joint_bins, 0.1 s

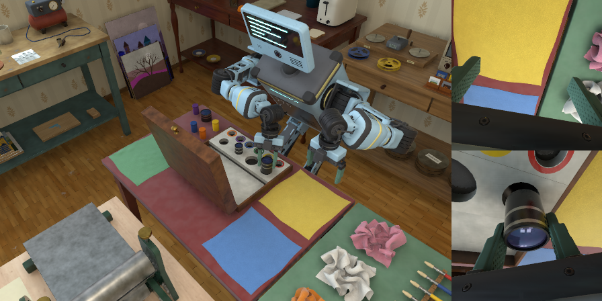R joints 140 -9 -91 80 87 -78 60, 497 177 82, 30 18 -94, -52 85 0, 48. L joints 153 66 -88 95 104 -115 30, 481 419 203, 1 0 -100, 5 100 0, 110. Torso joints 261. Base. Camera 1316 864 1126, -49 -56 -67, -72 69 -4

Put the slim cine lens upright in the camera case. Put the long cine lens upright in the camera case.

128 129 128 130 128 128 129 94 128 128 128 128 128 128 128 255 128 128 128 128
